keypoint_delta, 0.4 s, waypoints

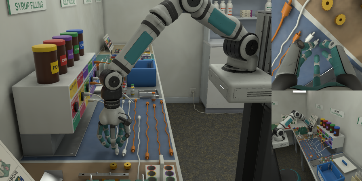R -93 531 923, 0 100 -4, -97 1 26, 33, tips 0 -24 147, 23 -7 146, 14 20 147, -14 20 147, -23 -8 147. Base. Camera 1375, -1 33 94, 100 2 0

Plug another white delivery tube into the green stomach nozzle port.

R501525501498500499498500499t500501500i500500500m500500500r499500499l500500500 B500500500
